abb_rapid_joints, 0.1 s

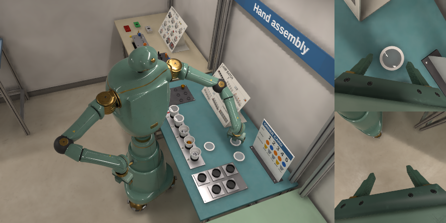R joints 82 77 -104 122 -130 84 -83, 330 -357 154, -1 0 -100, 96 30 -1, 85. L joints 75 42 -112 59 103 -81 -20, 479 452 47, -13 31 -94, 93 36 -1, 91. Torso joints 461. Base. Camera 1042 -657 1547, -52 44 -73, 64 77 2
T_ROB_R: MoveAbsJ [81.5,76.9,-104.1,122.0,-129.8,84.1,-83.4], vmax, fine, tool0;
T_ROB_R: g_MoveTo 84.9;
T_ROB_L: MoveAbsJ [75.2,42.2,-111.8,59.4,103.0,-81.1,-20.1], vmax, fine, tool0;
T_ROB_L: g_MoveTo 90.6;
Set_torso [461.0];
Set_base [0.0,0.0,0.0];

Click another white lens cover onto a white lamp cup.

T_ROB_L: MoveAbsJ [74.3,41.4,-111.4,56.8,102.4,-79.8,-21.5], vmax, fine, tool0;
Set_base [0.1,-0.1,0.0];
